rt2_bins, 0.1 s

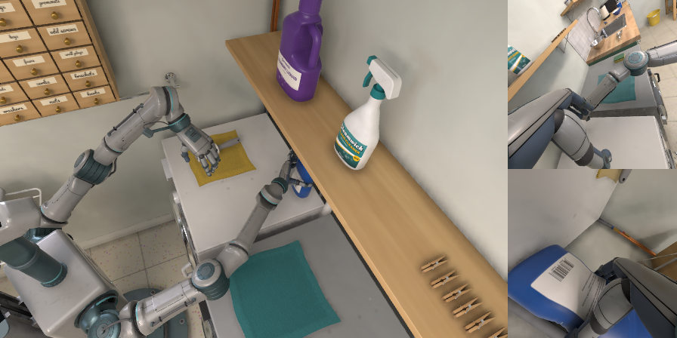R 883 -273 124, 84 -52 -15, 53 85 -1, 93, tips 20 -16 120, 22 94 122, 5 94 124, -12 106 118, -32 123 78. L 527 -77 324, 0 -1 -100, -16 99 -1, 74, tips 15 -3 122, 21 -92 122, 4 -93 123, -13 -92 119, -28 -92 103. Camera 200 -546 1056, 47 37 -80, 66 -75 5

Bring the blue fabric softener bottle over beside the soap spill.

0 116 135 130 128 128 128 35 128 128 128 128 128 128 128 128 128 128 128 128 128 128 128 128 128 128 128 128 128 52 128 128 128 128 128 128 128 128 128 128 128 128 128 128 128
